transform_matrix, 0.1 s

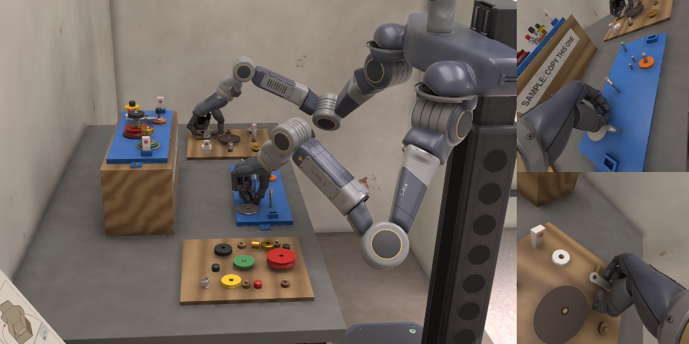R 574 -396 0, 0 0 -100, 100 0 0, 16, tips 18 25 106, 17 68 108, 6 44 75, -10 40 66, -21 39 60. L 468 75 17, 1 -8 -100, -69 72 -7, 5, tips 16 -38 124, 24 -57 125, 6 -57 125, -10 -40 66, -21 -39 60. Base. Camera 588 1461 693, -9 -91 -40, -100 9 2
right matrix: 0.005 1.000 -0.004 0.574 1.000 -0.005 -0.003 -0.396 -0.003 -0.004 -1.000 0.000; gripper: 0.016; thumb: 0.018 0.025 0.106; index: 0.017 0.068 0.108; middle: 0.006 0.044 0.075; ring: -0.010 0.040 0.066; little: -0.021 0.039 0.060
left matrix: -0.723 -0.691 0.013 0.468 -0.690 0.720 -0.078 0.075 0.044 -0.065 -0.997 0.017; gripper: 0.005; thumb: 0.016 -0.038 0.124; index: 0.024 -0.057 0.125; middle: 0.006 -0.057 0.125; ring: -0.010 -0.040 0.066; little: -0.021 -0.039 0.060
base: 0.000 0.000 0.000

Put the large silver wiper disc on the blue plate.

right thumb: 0.017 0.025 0.106; index: 0.017 0.068 0.107; middle: 0.006 0.044 0.074; ring: -0.011 0.040 0.066; little: -0.021 0.039 0.059
left matrix: -0.723 -0.691 0.019 0.470 -0.688 0.717 -0.108 0.081 0.061 -0.091 -0.994 0.016; thumb: 0.015 -0.036 0.124; index: 0.024 -0.057 0.126; middle: 0.006 -0.058 0.125; ring: -0.010 -0.040 0.067; little: -0.021 -0.040 0.060
